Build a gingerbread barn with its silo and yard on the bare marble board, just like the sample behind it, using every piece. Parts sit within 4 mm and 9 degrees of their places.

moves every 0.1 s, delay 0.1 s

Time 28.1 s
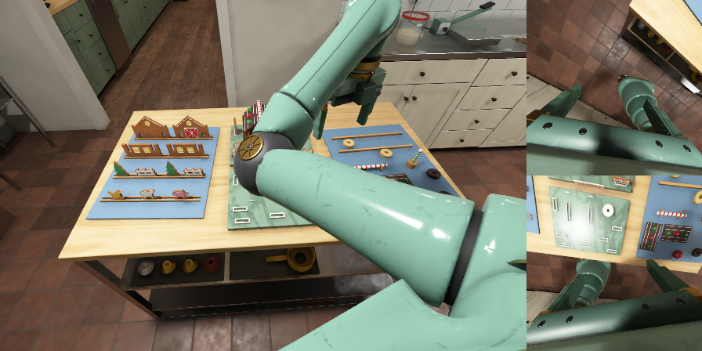C548 R542583360500600499591500542110e501560311 L380594270500600500591500542110e367551200 E475548

hold
L502501503
L504504509
L506506516
L508508522
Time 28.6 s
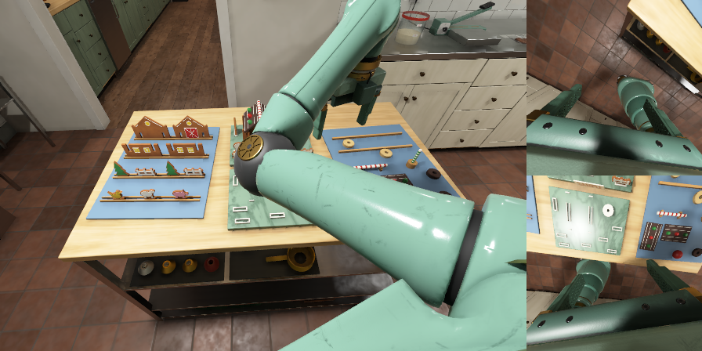C548 R542583360500600499591500542110e501560311 L381596273500600500591500542110e367553202 E475548

L508508520
L506506515
R501499499 L504503508
hold
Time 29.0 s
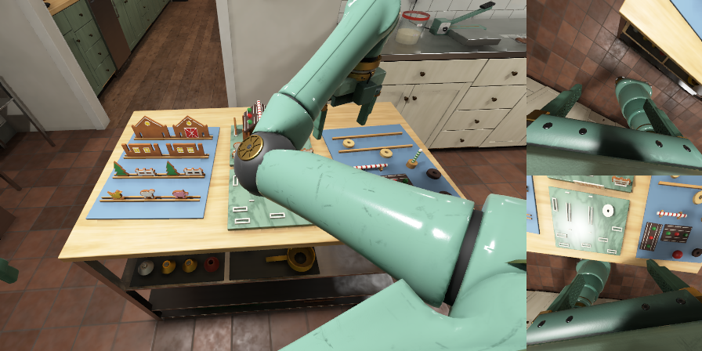C548 R542583360500600499591500542110e501560311 L384599281500600500591500542110e368557211 E475548

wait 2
L500500500
hold
R501500499500500499500
R504500498499500498500
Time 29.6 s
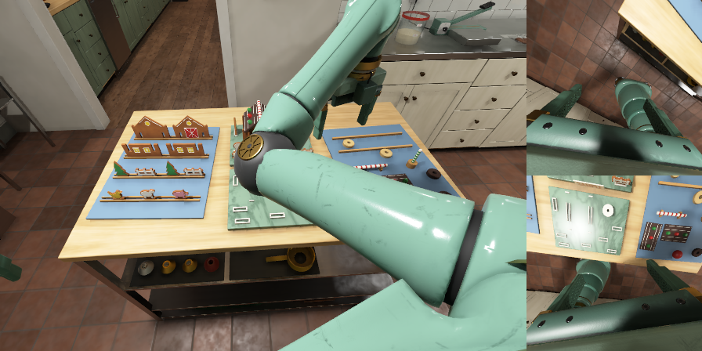C548 R543583360501600499591499542110e501560311 L384599281500600500591500542110e368557212 E475548

R507499497497500496500
R510498496496500493500
R514498494495500491500
R518497492494500488500
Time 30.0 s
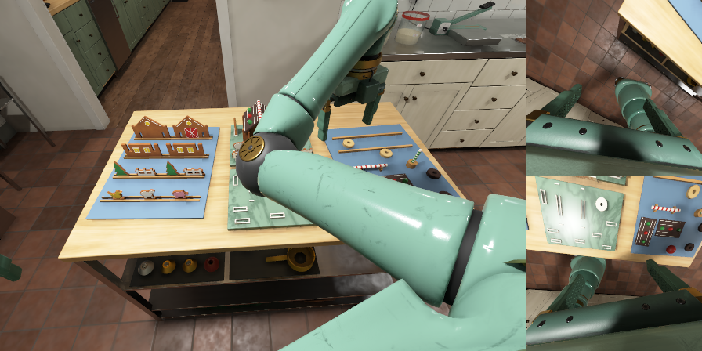C548 R546583359509599495590495543110e501560311 L385599281500600500591500542110e368557212 E475548

R521495491492500486500e507510502
R523492490491500484500e509511503
R525489488489500482500e509512502
R526485487488500479500
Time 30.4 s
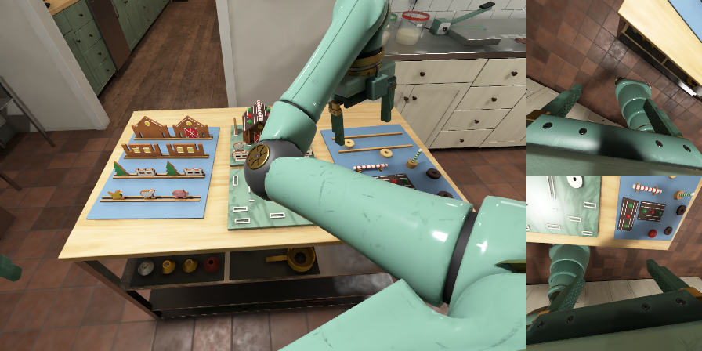C548 R555580355530594483588480544110e504564312 L384599281500600500591500542110e368557212 E475548

R527480486486501476500
R526475485485502474500e511514502
R522469485484502472500e513517502
R518463485482503470500e515518501
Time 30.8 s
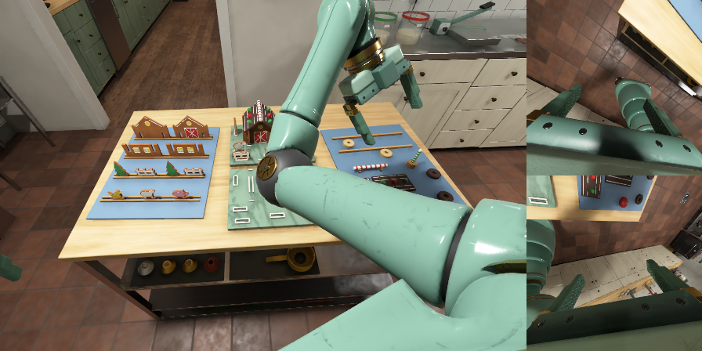C548 R566571349560571464577460549110e508569313 L385599281500600500591500542110e368557212 E475548

R512457486481504468500e516518500
R503453487481505465500e517519499
R491450489480507462500e518520498
R478449491480509460500e520520498
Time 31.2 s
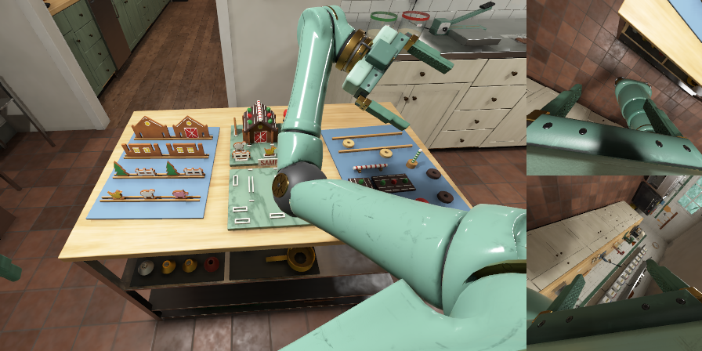C548 R568549343582514444552440561110e517579313 L384599281500600500591500542110e368557212 E475548

R463451494480511457500e522521497
R446457496481512453500e524522496
R427468499483514449500e528523495
R407484500485517441500e536524495
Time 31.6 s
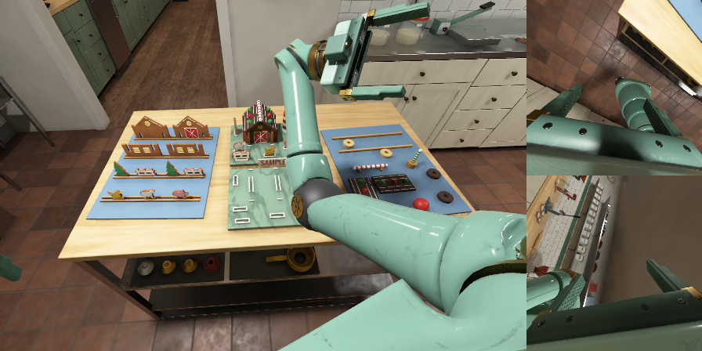C548 R545530341556447437518434573110e527588311 L385599281500600500591500542110e368557212 E475548

R394507500489519434500e546523495
R400529500494518433500e555518497
R424538502497515441500e560510501
R453531505497514452500e561502503
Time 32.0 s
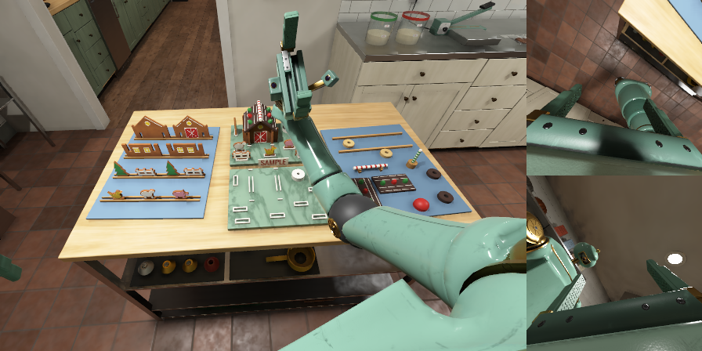C548 R508537342484422440481443580110e542595310 L385599281500600500591500542110e368557212 E475548

R475517509497515464500e560494504
R490504513497517475500e558487505
R500495516499521484500e558482504
R507487518503526491500e559477501
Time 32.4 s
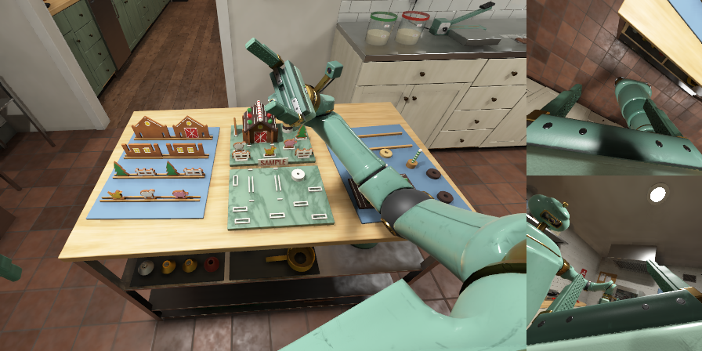C548 R498543346437438453476458588110e566593312 L384599281500600500591500542110e368557212 E475548

R512481519507531497500e558471498
R516477521513537500500e558465495
R517477522517541499500e556460492
R516482523519541495500e552456489
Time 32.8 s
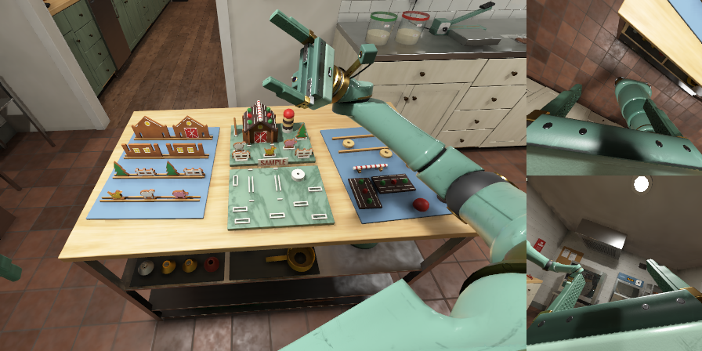C548 R504535357416447487523443579110e596576310 L384599281500600500591500542110e368557212 E475548

R513491523518540489500e545454487
R510502524515538483500e538454486
R508512525509534479500e528460487
R507521526503529478500e518468491
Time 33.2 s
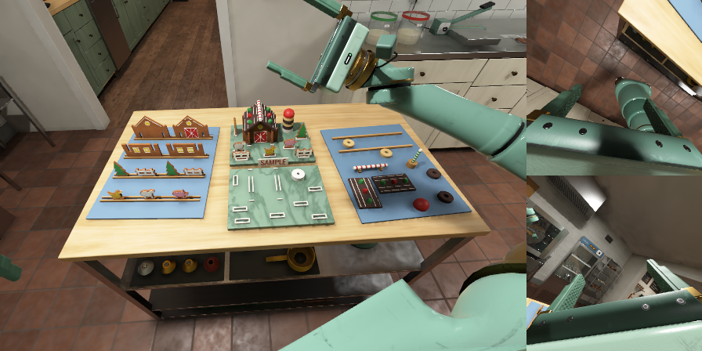C548 R508534366409465522541422547110e610562306 L384599281500600500591500542110e368557212 E475548

R505528526496524478500e510479495
R504532526490521480500
R503534523487518482500e498495504
R500536517484515483500
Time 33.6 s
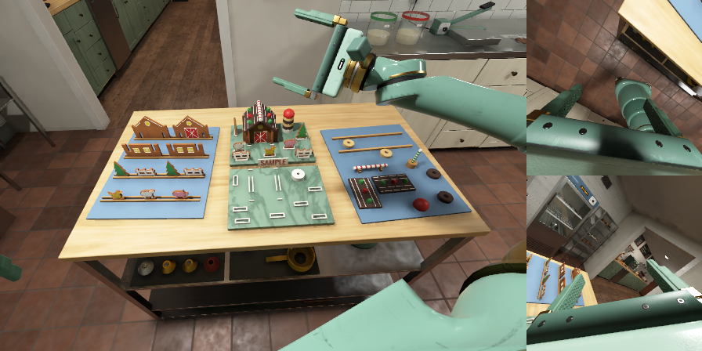C548 R511550379417500556529414542110e614552304 L384599281500600500591500542110e368557212 E475548

R497538510481512484500
R496537504481510484500
R495537498482508482500
R496535492483506481500
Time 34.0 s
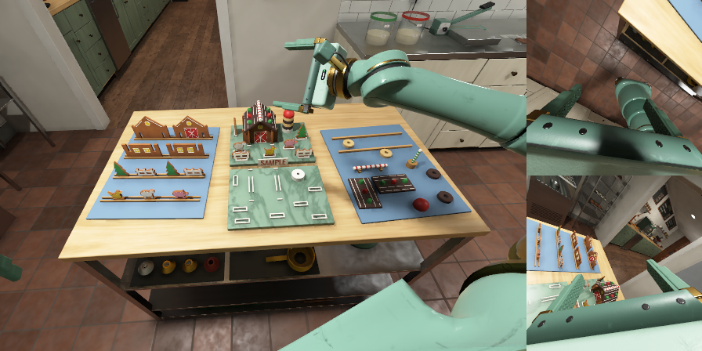C548 R509564381429531563518422559110e611553308 L384599281500600500591500542110e368557212 E475548

R498532487485504480500
R501528483486501479500
R503525480488499478500
R505522479489498477500
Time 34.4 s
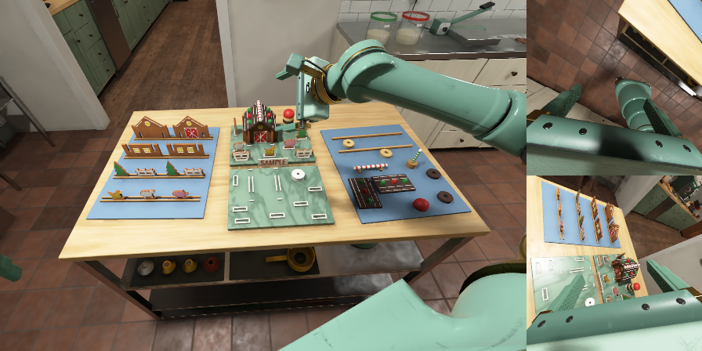C548 R509578375446564555498434575110e605554314 L384599281500600500591500542110e368557212 E475548

R508517479490498477500
R511513480491498477500
R515511481490500478500
R518510482488507482500
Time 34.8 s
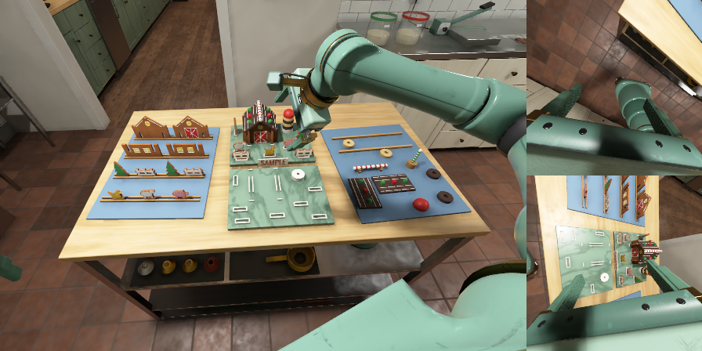C548 R514586365473587541474453584110e596552321 L384599281500600500591500542110e368557212 E475548

R520510485486516487500
R519510489486524493500
R516509493488528499500
R514509495489529502500
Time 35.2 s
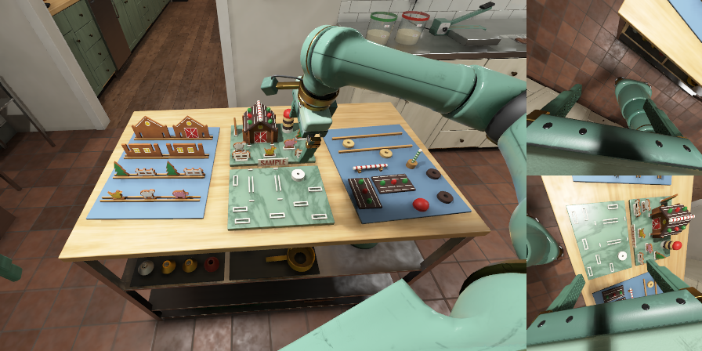C548 R521589360492595529493470595110e594549324 L384599281500600500591500542110e368557212 E475548

R513510495490529503500e502492500
R511509495491529503500
R509508496492528503500
R508508497493527503500
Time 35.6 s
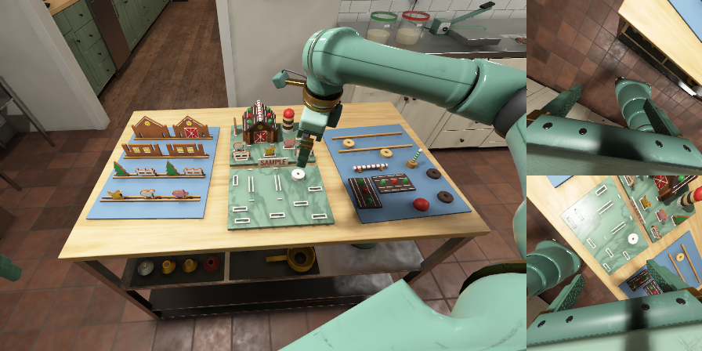C548 R526593358498598517537485592110e594546324 L385599281500600500591500542110e368557212 E475548

R508507497494525502500
R507506497495523502500
R506505497495521502500
R506504497495520501500
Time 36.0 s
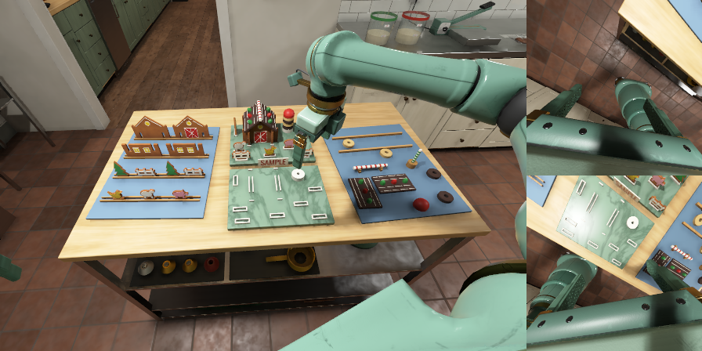C548 R529596357500600509568494573110e595545323 L384599281500600500591500542110e368557212 E475548

R505504498496518501500
R504504498497515501500
R504503498497513501500
R503502498497511500500
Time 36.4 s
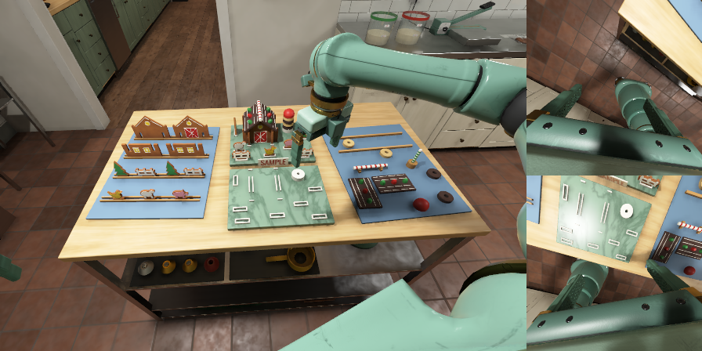C548 R531598356500600503584498554110e596545323 L384599281500600500591500542110e368557212 E475548

R503501499498508500500
R502501499499506500500
R501501499499504500500
hold
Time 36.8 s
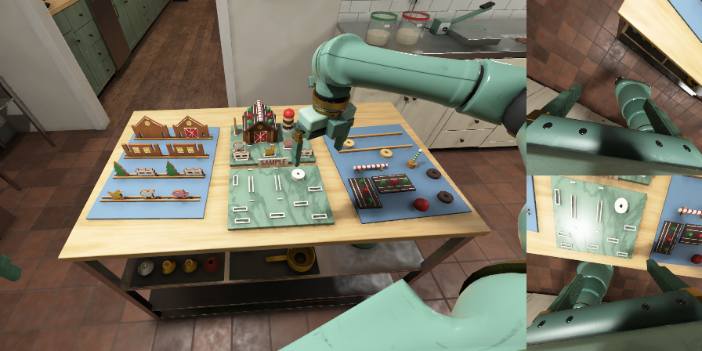C548 R532599355500600500591500542110e596545322 L384599281500600500591500542110e368557212 E475548

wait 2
L500499499
hold
R500498499e501502500 L500499500e499503502
Re501504501 Le498505503
R501499500e501506501 L500499500e498506503
